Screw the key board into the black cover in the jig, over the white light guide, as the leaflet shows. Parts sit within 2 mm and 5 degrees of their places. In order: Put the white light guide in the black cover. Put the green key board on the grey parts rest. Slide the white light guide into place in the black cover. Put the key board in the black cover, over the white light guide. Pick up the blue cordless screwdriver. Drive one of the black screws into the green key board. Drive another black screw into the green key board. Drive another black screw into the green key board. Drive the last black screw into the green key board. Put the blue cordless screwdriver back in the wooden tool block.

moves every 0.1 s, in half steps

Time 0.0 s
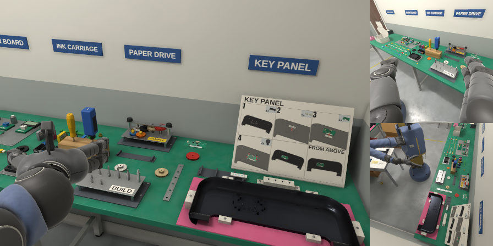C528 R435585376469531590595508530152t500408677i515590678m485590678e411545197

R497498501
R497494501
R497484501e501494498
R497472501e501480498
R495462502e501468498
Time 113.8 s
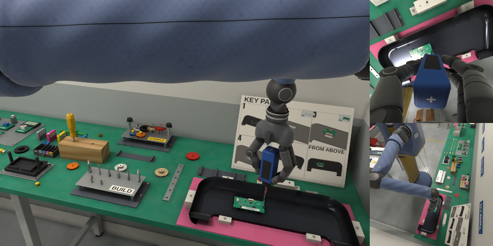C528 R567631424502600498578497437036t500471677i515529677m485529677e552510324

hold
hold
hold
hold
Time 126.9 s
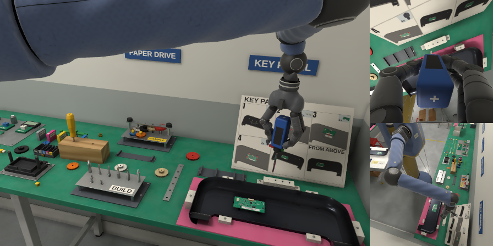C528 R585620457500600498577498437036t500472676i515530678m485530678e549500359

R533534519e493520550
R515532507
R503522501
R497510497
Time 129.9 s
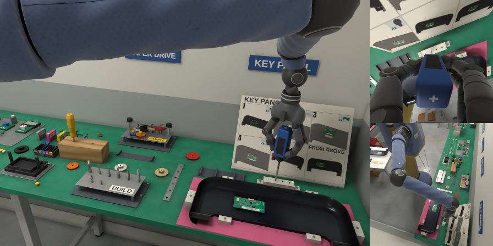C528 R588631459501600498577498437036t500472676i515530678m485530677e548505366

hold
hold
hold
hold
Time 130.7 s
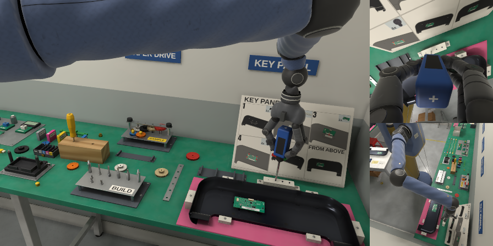C528 R588631459501600498577498437036t500472676i515530678m485530677e548505366

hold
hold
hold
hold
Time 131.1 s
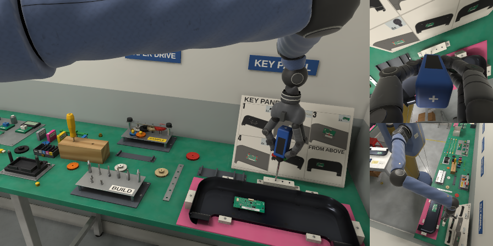C528 R588631459501600498577498437036t500472676i515530678m485530677e548505366

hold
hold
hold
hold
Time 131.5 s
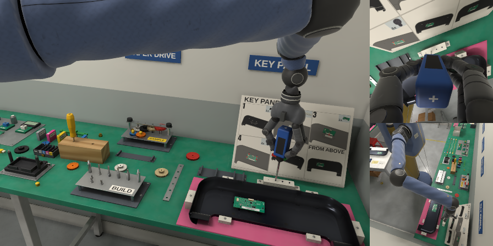C528 R588631459501600498577498437036t500472676i515530678m485530677e548505366

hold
R497486499
R497472497
R495456498
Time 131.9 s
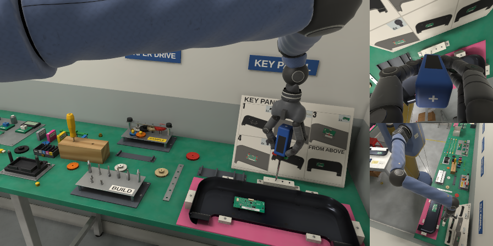C528 R588629459501600498577498437036t500472676i515530678m485530677e549504365

R487448494
R471446485
R453448471
R432464457
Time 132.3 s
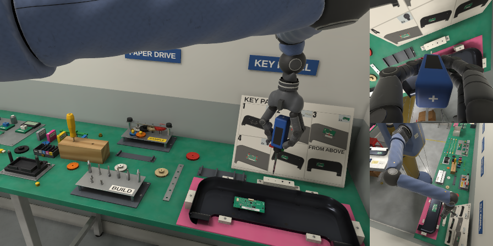C528 R581619455502600499577498437036t500472676i515530678m485530677e549501358

R414482447e509502439
R403494441e508508433
R401496437501498502500e507512433
R404502438e505518436
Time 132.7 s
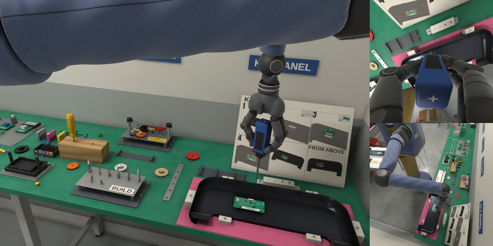C528 R562618443502600499578498437036t500472676i515530678m485530677e551502342

R413508445e503518447
R433524459
R455540472
R475540486
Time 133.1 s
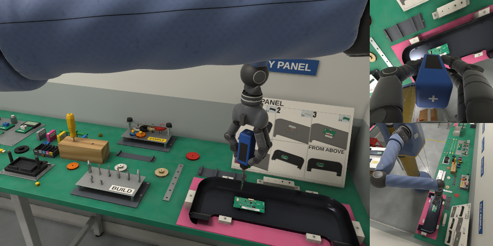C528 R550625435502600499578498437036t500472676i515530678m485530677e552505334

R489530494
R495512498
R497502497
R497496499
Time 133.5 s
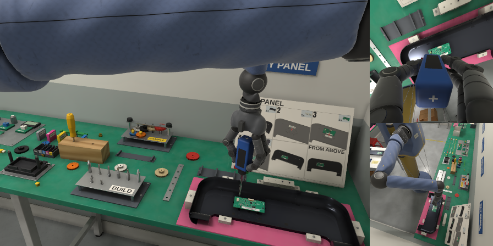C528 R549628435501600499578498437036t500472676i515530678m485530677e552507334

hold
hold
hold
hold
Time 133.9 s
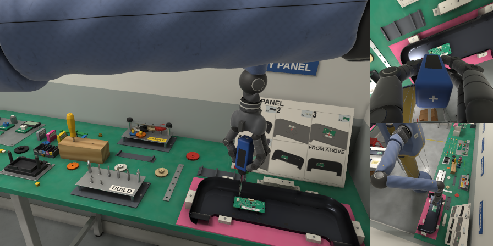C528 R550629435501600499578498437036t500472676i515530678m485530677e552507334

R496498500
R496500500
R496502500
R497502499
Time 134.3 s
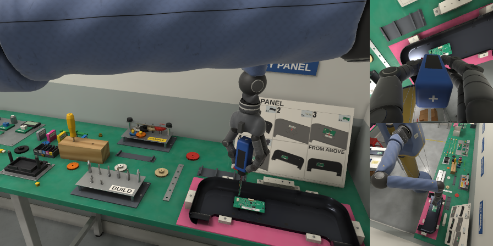C528 R549630435501600499578498437036t500472676i515530678m485530677e552507335

R497500499
R497498499
R497498499
R497498499
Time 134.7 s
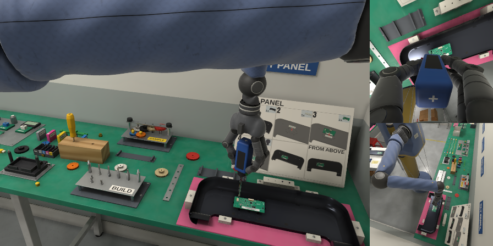C528 R549631435501600499578498437036t500472676i515530678m485530677e552507335

R497498499
R497500499
hold
R497500497
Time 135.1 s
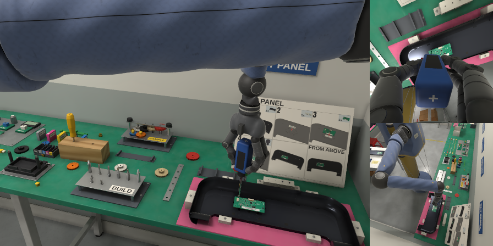C528 R549631435501600499578498437036t500472676i515530678m485530677e552508335

hold
hold
R499500498
hold
